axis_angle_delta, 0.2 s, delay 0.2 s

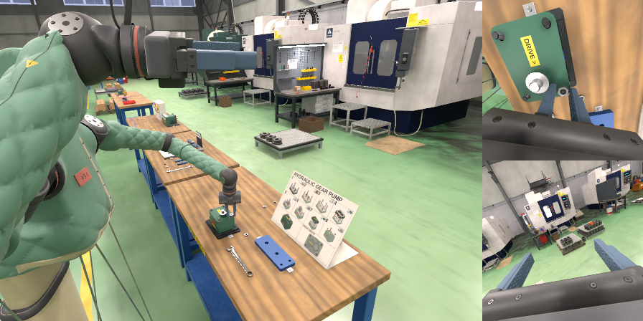R 600 -458 873, 100 3 -7, 2 -99 -11, 110. L 634 307 99, 0 0 -100, 99 -13 0, 25. Base. Camera 539 -869 881, 12 91 -38, 99 -16 -5

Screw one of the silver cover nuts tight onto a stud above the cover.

right position: 0.0 0.0 0.0
left position: 0.0 0.0 0.0; rotation: 0.21 -0.98 -0.04 0.4; gripper: 1.1
base: 0.0 0.0 0.0
